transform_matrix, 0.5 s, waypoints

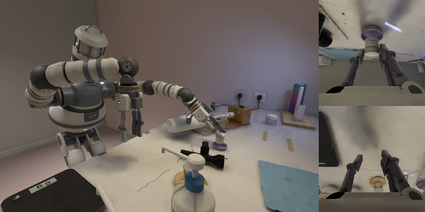R 541 -108 118, 0 0 -100, -1 100 0, 50. L 765 208 69, 69 18 -70, -26 97 -1, 40. Camera 915 -441 337, -58 78 -23, 80 60 1
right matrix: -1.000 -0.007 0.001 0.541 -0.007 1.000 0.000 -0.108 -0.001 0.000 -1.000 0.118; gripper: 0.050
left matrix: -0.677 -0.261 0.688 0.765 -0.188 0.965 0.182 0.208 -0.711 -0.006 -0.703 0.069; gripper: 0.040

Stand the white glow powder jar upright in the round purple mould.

left matrix: -0.678 -0.261 0.687 0.763 -0.189 0.965 0.180 0.207 -0.711 -0.008 -0.703 0.047; gripper: 0.036
